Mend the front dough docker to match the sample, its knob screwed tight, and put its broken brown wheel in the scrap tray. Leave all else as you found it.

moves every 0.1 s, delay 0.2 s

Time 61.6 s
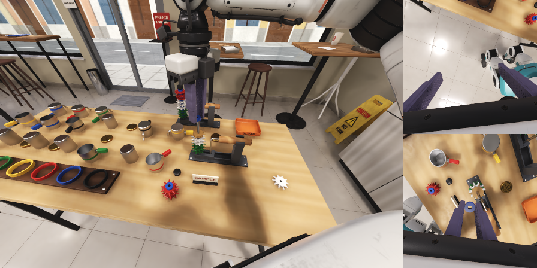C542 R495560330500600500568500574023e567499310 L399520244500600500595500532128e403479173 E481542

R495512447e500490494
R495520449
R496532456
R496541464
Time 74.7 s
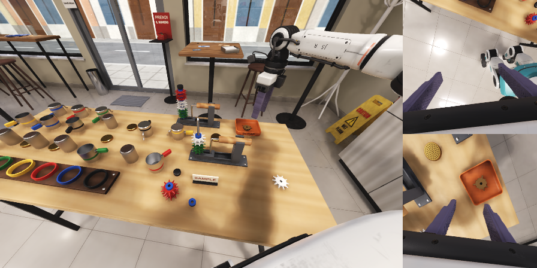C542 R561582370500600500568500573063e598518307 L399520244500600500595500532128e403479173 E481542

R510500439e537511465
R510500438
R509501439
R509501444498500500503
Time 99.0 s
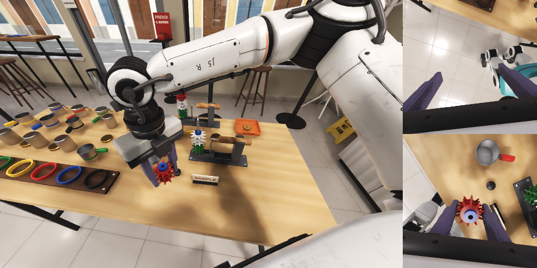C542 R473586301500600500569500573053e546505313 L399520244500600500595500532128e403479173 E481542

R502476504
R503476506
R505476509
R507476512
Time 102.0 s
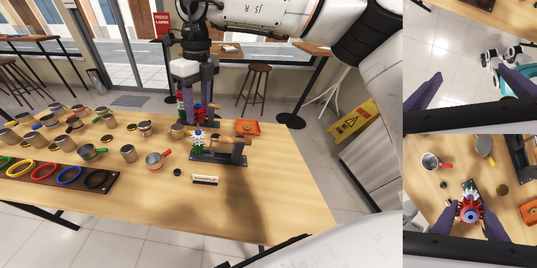C542 R496565339500600500569500573053e566505313 L399520244500600500595500532128e403479173 E481542

R500505500
R500506500e501499499
R500506500
R499505500
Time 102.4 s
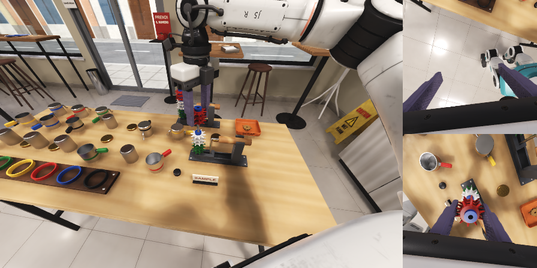C542 R496567339500600500569500573053e567506314 L399520244500600500595500532128e403479173 E481542

R499505500
R500505499
R500505499
R500506499
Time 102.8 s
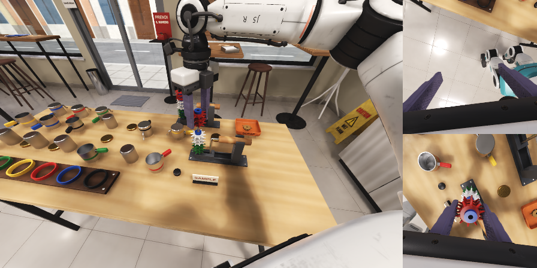C542 R496569339500600500569500573053e566506314 L399520244500600500595500532128e403479173 E481542

R500506500
R500506500
R500505500
R500505499
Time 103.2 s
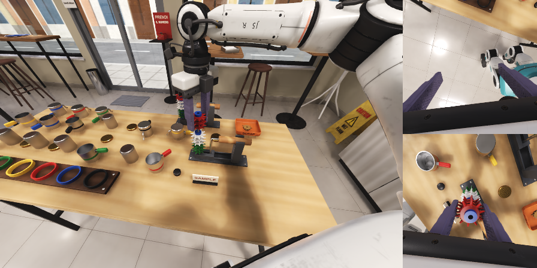C542 R496572339500600500569500573053e567508314 L399520244500600500595500532128e403479173 E481542

R500505499
R500506499
R500506499
R500506499
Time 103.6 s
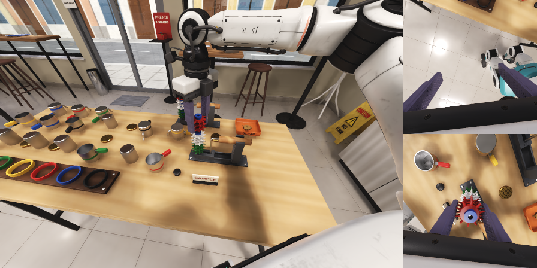C542 R496574339500600500569500573053e567508315 L399520244500600500595500532128e403479173 E481542

R500506499
R500506499
R500505499
R500503499
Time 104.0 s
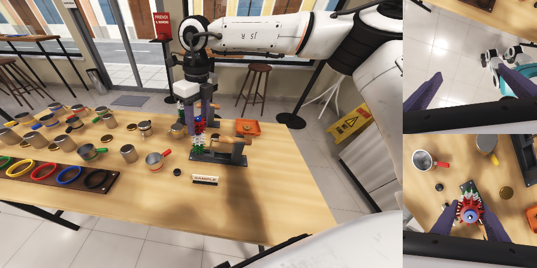C542 R496577339500600500569500573053e567509315 L399520244500600500595500532128e403479173 E481542

hold
hold
R500500499500500500514
hold
hold
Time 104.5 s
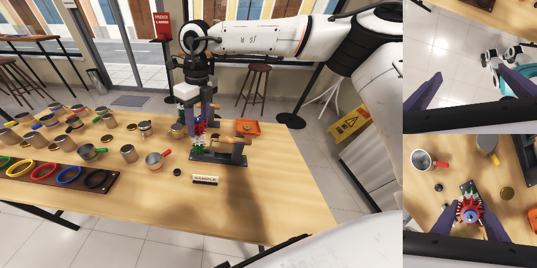C542 R496578339500600500569500573053e567510315 L399520244500600500595500532128e403479173 E481542

hold
hold
hold
R500491501
R500482500
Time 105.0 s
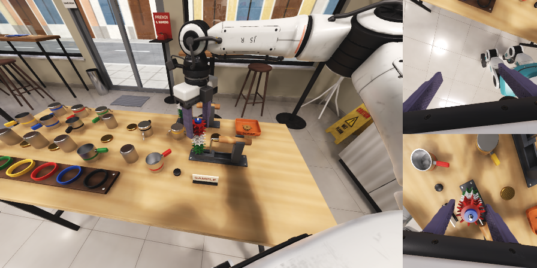C542 R496578339500600500569500573067e568510315 L399520244500600500595500532128e403479174 E481542

R499471500
R500465500
R499466499
R498473498
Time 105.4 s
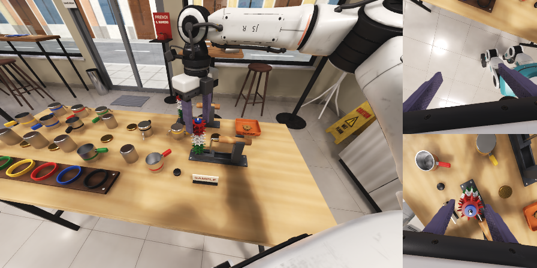C542 R496571339500600500569500573067e567507314 L399520244500600500595500532128e403479174 E481542

R492482493
R486491487
R480500480
R475509474500500500494e484496499
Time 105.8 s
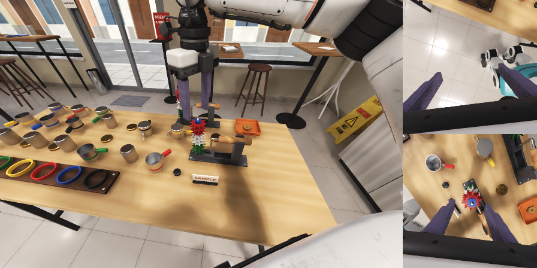C542 R494559338500600500569500573067e564502312 L399520244500600500595500532128e403479174 E481542

R472522472e482499500
R473533473499500500487
R478543479
R484549485500500501483
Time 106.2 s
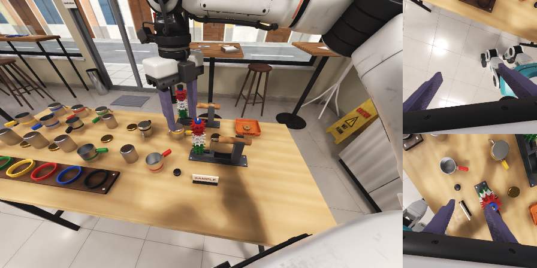C542 R484563327500600500569500573067e557501312 L399520244500600500595500532128e403479174 E481542

R491552491
R496553495500500501495
R498549498
R499543499500500500500
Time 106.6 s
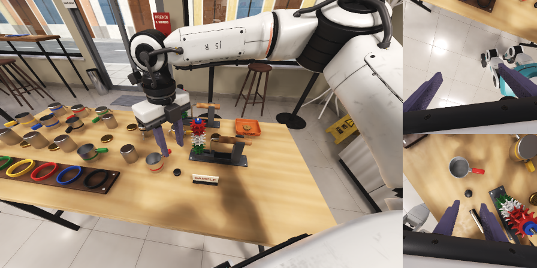C542 R477584320500600500569500573047e551509315 L399520244500600500595500532128e403479174 E481542

R500532500
R500520500
R500509500e499501500
hold
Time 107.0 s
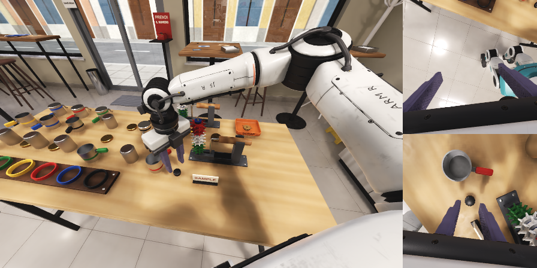C542 R476603319500600500569500573042e549517318 L399520244500600500595500532128e403479173 E481542

hold
hold
R501509500
R501517499
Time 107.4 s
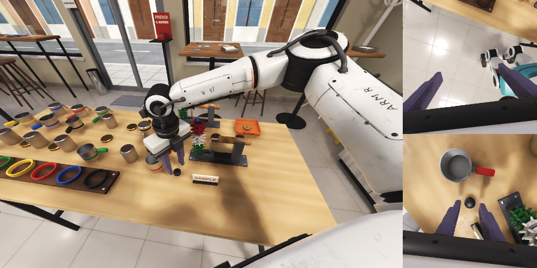C542 R476605319500600500569500573042e548518318 L399520244500600500595500532128e403479174 E481542

R500520499
R499517500
R500511500
hold
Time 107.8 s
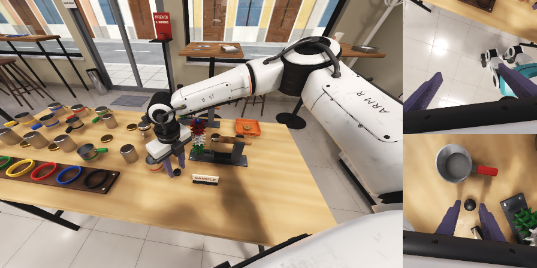C542 R476612319500600500569500573042e547522319 L399520244500600500595500532128e403479173 E481542

hold
R500499500500500500460
R500499500500500500460
R500500500500500500460
hold
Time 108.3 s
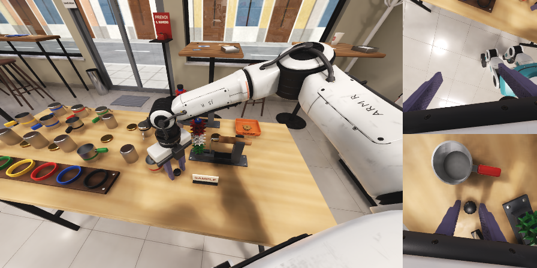C542 R476614319500600500569500573042e547522319 L399520244500600500595500532128e403479174 E481542

R500500500500500500473
hold
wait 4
R500492500
R500482500
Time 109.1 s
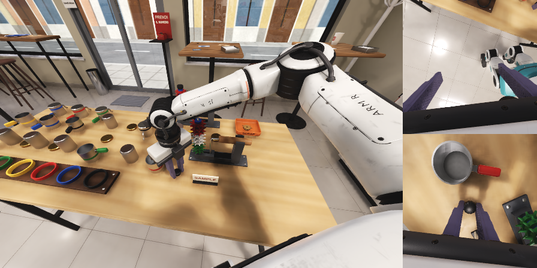C542 R476614319500600500569500573026e547522319 L399520244500600500595500532128e403479174 E481542

R500470500
R500461500
R500456500
R501453501500499500500
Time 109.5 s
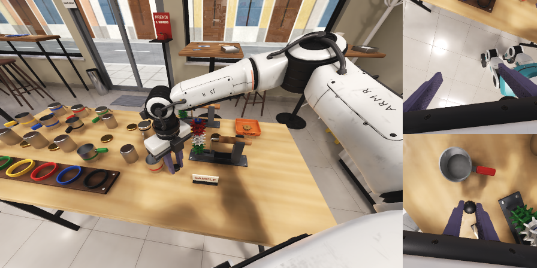C542 R476601319500600500569500573026e549516318 L399520244500600500595500532128e403479173 E481542

R502447502500493500500
R504444504499484499500e505478492
R507449507499469499500e506484494
R510457510500456500500e508492497
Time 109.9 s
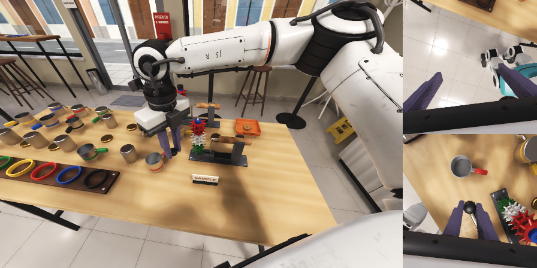C542 R477581320499600500562500578026e552509315 L399520244500600500595500532128e403479174 E481542

R512468512500451500500e509498499
R512477513500449500500e508502501
R512484513500449500500e507504502
R512488512500449500500
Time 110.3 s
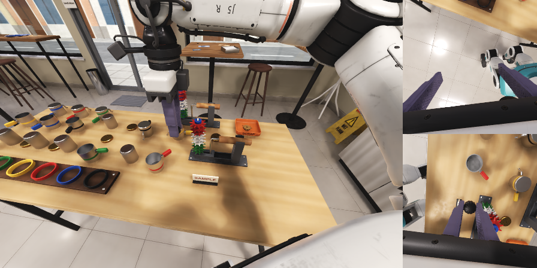C542 R481564324500600500501500600026e555505314 L399520244500600500595500532128e403479173 E481542

R512491512501449500500
R512493512501449500500
R512494512500449499500
R512496512500450499500e506500500
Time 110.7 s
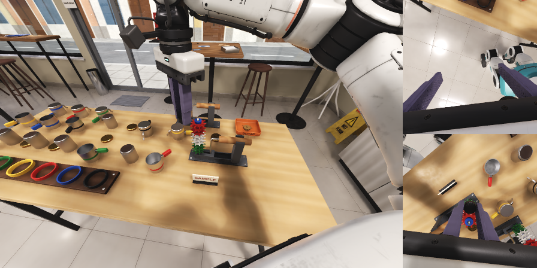C542 R487558330499600500430499571026e559507315 L399520244500600500595500532128e403479173 E481542

R512497512500452500500e508495498
R511498510500455500500e508500499
R508499509500462500500e505504501
R507500508501468500500e505500500
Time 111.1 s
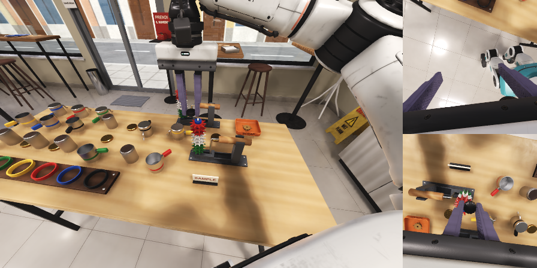C542 R493557335500600499400500496026e562508315 L399520244500600500595500532128e403479174 E481542

R507504507501468500500e506498499
R508507507500468500500e506502500
R505511505500479500500
R502513502500492500500
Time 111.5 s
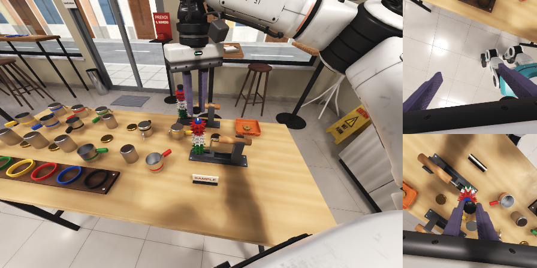C542 R495558338500600500411500454026e564509315 L399520244500600500595500532128e403479174 E481542

R500508500
hold
R500500500500500500500
hold
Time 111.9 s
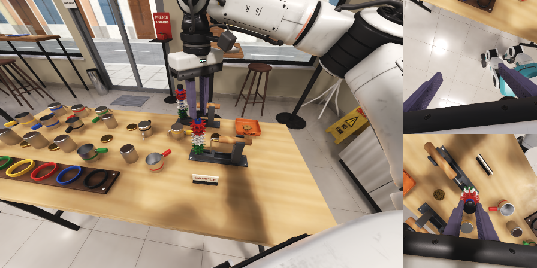C542 R496561339500600500418500442026e566511316 L399520244500600500595500532128e403479174 E481542

hold
R500502500
R500504500
R500506500
R499506500
R500506500
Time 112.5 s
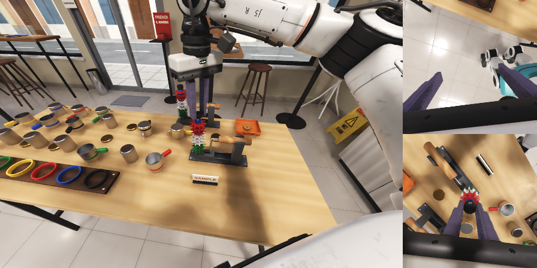C542 R496562339500600500418500442026e566511316 L399520244500600500595500532128e403479174 E481542

R500504500
R500500500
hold
hold
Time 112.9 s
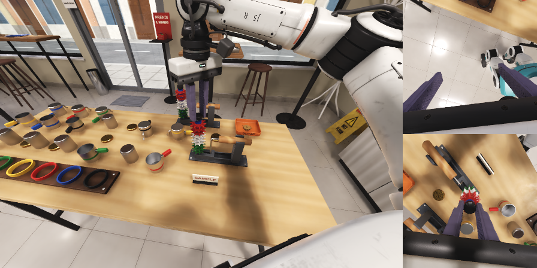C542 R496564339500600500418500442026e566512316 L399520244500600500595500532128e403479174 E481542

hold
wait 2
R500501499499523500500
R500501499499547500500
R500501500500555500500
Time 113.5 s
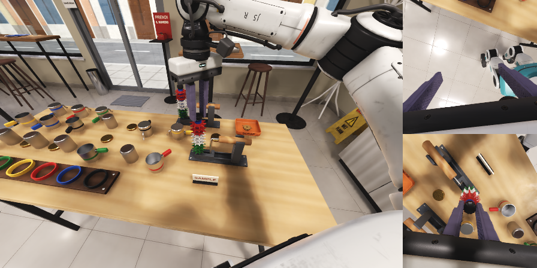C542 R496564339500600500418500442026e566512316 L399520244500600500595500532128e403479173 E481542

R500501500500555500500e501492497
R500501500499556500500
R500501500499556500500
R500501500499556499500
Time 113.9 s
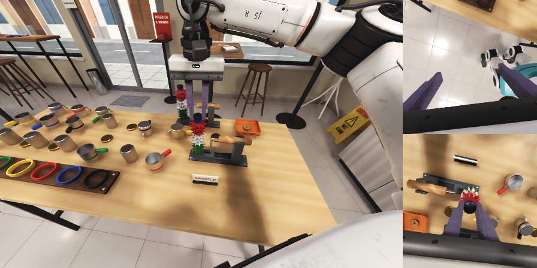C542 R496564339499600500404499527026e567509315 L399520244500600500595500532128e403479174 E481542

R501501499499555499500e498490496
R501501499499555499500
R500501499499556499500
R500501499499556500500
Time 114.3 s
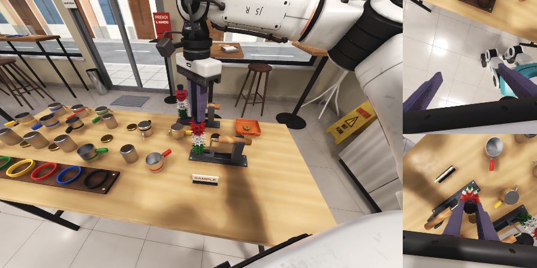C542 R496564339499600500448500585026e567506314 L399520244500600500595500532128e403479173 E481542

R500501499499556500500e499490495
R500501500499556500500
R500501500499555500500
R500501500499555500500
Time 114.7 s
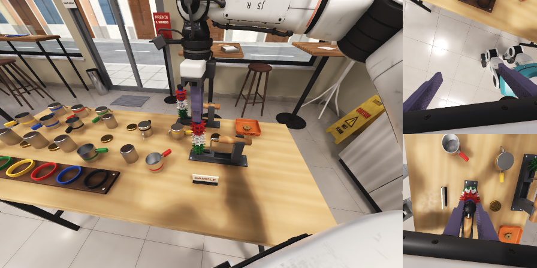C542 R496564339500600500531500595026e566502312 L399520244500600500595500532128e403479173 E481542

R500501500499556500500e497489494
R500501500500556500500
R500501500500555499500
R500501500499555499500
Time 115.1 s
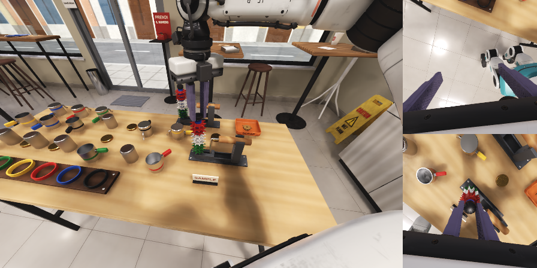C542 R496564339499600500596501529026e565497309 L399520244500600500595500532128e403479174 E481542

R500501500499556499500
R501501499500556499500e494486491
R501501499500556499500
R500501500499556499500
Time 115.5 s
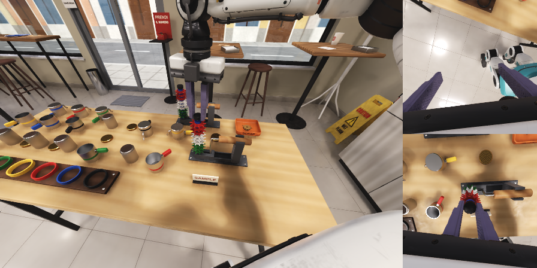C542 R496564339499600500590501456026e564493307 L399520244500600500595500532128e403479174 E481542

R500501500498551499500
R500501499499531499500
R500501499499511500500
R500501499499502500500
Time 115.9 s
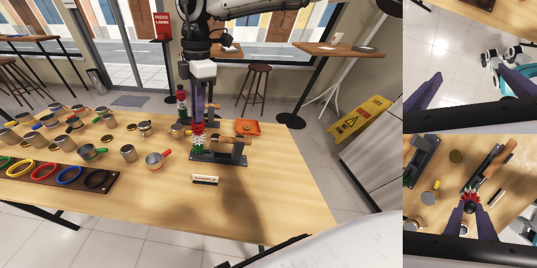C542 R496564340500600500528500404026e562488303 L399520244500600500595500532128e403479174 E481542

hold
R500501499499499500511
hold
R500500500
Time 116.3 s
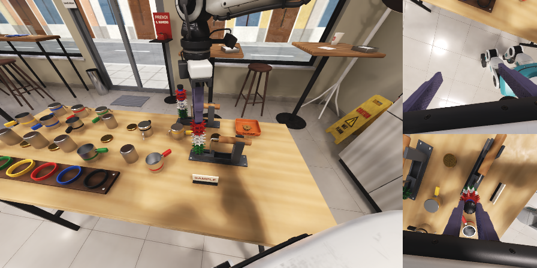C542 R496564339500600501519501402026e561487302 L399520244500600500595500532128e403479174 E481542

hold
R500499500500496500500
R500500500500477500500
R500500500500457500500
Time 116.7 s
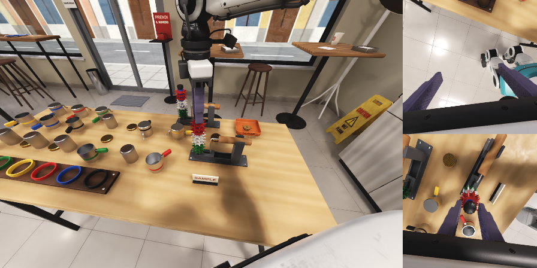C542 R496564339500600500520500402037e561488303 L399520244500600500595500532128e403479173 E481542

R500500500500448500500e504509507
R500500500500446500500
R500500500500446500500
R500500500500446500500
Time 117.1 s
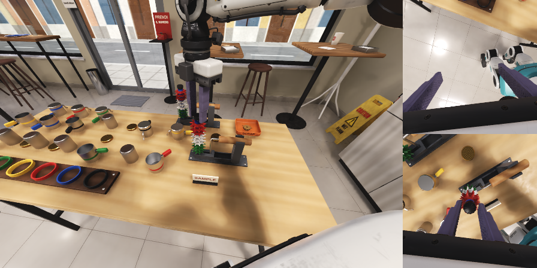C542 R496564339500600500575500434037e563491305 L399520244500600500595500532128e403479173 E481542

R500500500500446500500
R500500500500446500500
R500500500500446500500e503508504
R500500500500446500500
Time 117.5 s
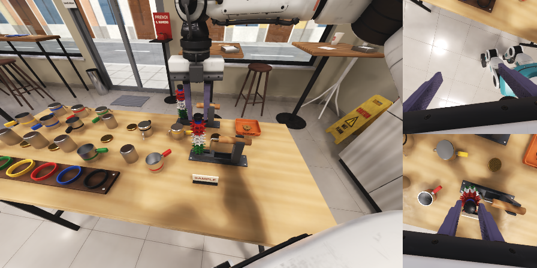C542 R496564339500600500598500522037e565498310 L399520244500600500595500532128e403479173 E481542

R500500500500446500500
R500500500499446500500
R500500500500446500500e502508504
R500500501500446501500
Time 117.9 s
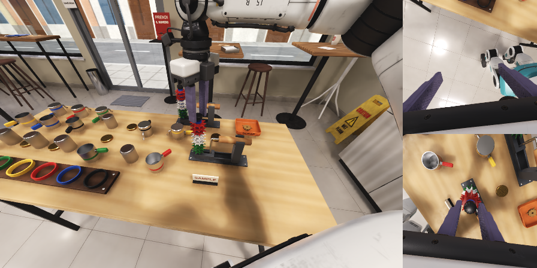C542 R496564339500600500558500581037e566500311 L399520244500600500595500532128e403479174 E481542

R500500500500446500500
R500500500500446500500
R500501499500446500500e500506503
R500500500500446500500
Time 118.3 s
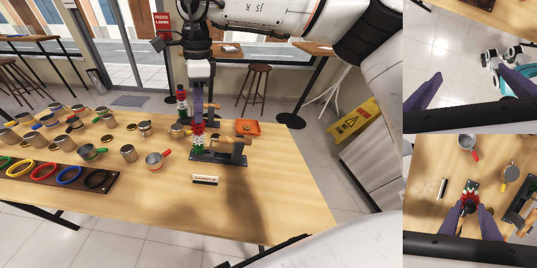C542 R496564339500600500479500598037e566505313 L399520244500600500595500532128e403479174 E481542

R500500500500446500500
R500500500500446500500
R500501500500446500500
R500500500500446500500e499505502
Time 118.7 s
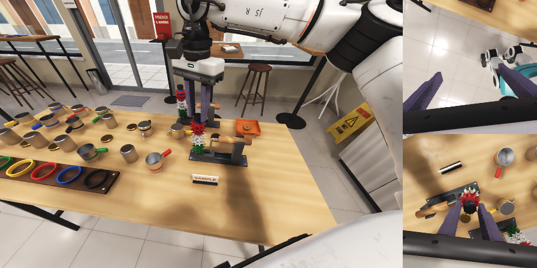C542 R496564339500600500414500550037e567508315 L399520244500600500595500532128e403479174 E481542

R500500500500446499500
R500499500500450500463
R500500500500469500500
hold
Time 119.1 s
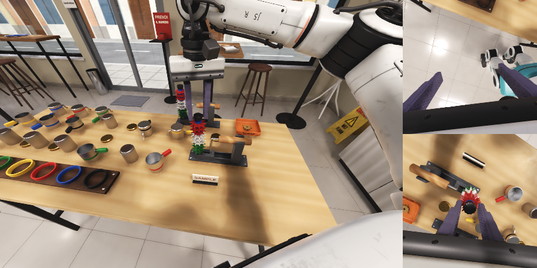C542 R496564339500600500404500471037e566511316 L399520244500600500595500532128e403479174 E481542

R500500500500498500500
R500500500500500500500
hold
R500500500500504500500
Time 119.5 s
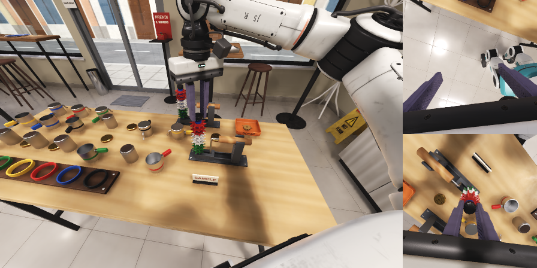C542 R496564339500600500412500453027e566512316 L399520244500600500595500532128e403479174 E481542

R500500500500523500500
R500500500500544500500e500491497
R500500500500553500500
R500500500500554500500
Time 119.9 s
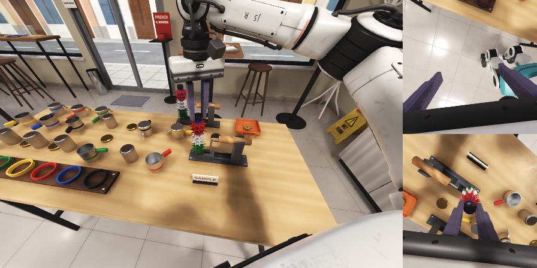C542 R496564339500600500401500487027e566511316 L399520244500600500595500532128e403479174 E481542

R500500500500554499500
R500500500499554499500
R500500500499554499500e499491496
R501500499500554499500
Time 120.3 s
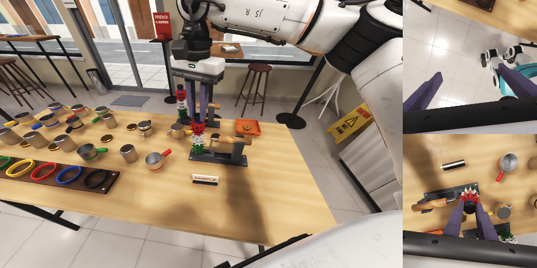C542 R496564339499600500417499556027e567509315 L399520244500600500595500532128e403479174 E481542

R501500499500554499500
R500500499499554500500
R500500499499555500500e498490495
R500500499499555500500
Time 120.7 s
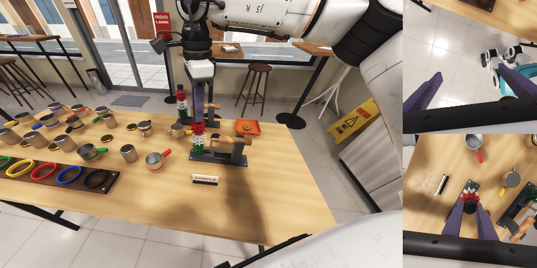C542 R496564339500600501486499599027e567505313 L399520244500600500595500532128e403479174 E481542

R500500499499554500500
R500500499499554500500
R500500499499554500500e498490495
R500500499499554501500
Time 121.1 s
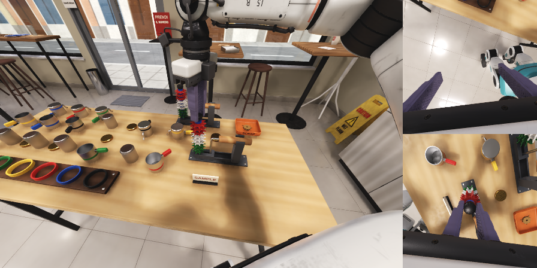C542 R496564339500600501564499577027e566501311 L399520244500600500595500532128e403479174 E481542

R500500500499554501500
R500500500499554500500e496489493
R500500499500555500500
R500500499500555500500
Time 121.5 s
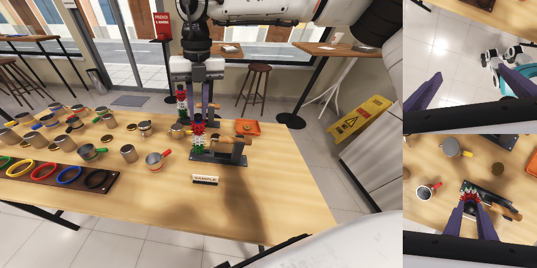C542 R496564339500600500600500504027e565497309 L399520244500600500595500532128e403479174 E481542

R500500500500554500500
R500500500500554499500
R500500500499554499500
R500500499499550499500e492487491
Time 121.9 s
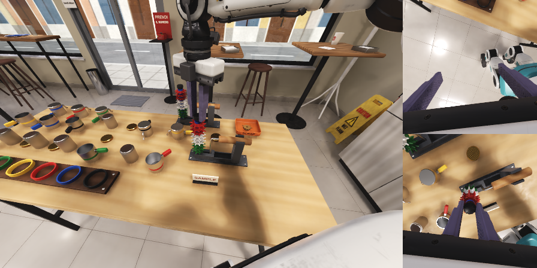C542 R496564339499600500570501428027e564492306 L399520244500600500595500532128e403479174 E481542

R500500499499531499500
R500500499499511499500
hold
hold
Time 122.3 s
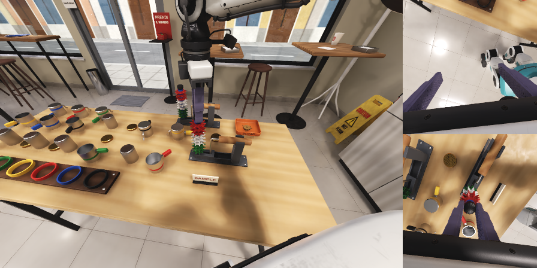C542 R496564339500600501518501402027e561487303 L399520244500600500595500532128e403479173 E481542

R500500499499500500510
hold
hold
hold
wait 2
